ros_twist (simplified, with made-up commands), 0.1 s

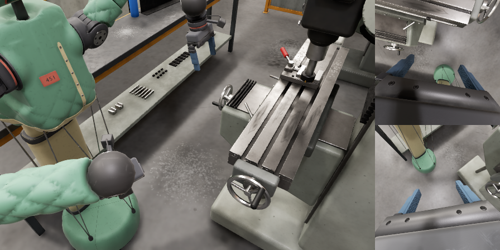R 691 -233 1355, -39 35 -85, 46 87 15, 87. L 623 316 1421, 23 5 -97, 1 -100 -5, 110. Camera 1060 -487 1958, -39 60 -69, 84 54 0

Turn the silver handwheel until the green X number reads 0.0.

right_twist: {linear: {x: 0.181, y: 0.086, z: -0.121}, angular: {x: 0.48, y: 0.77, z: -0.68}}
right_gripper: {position: 0.079}
left_twist: {linear: {x: 0.014, y: 0.001, z: 0.021}, angular: {x: 0.08, y: -0.41, z: 0.01}}
left_gripper: {position: 0.110}
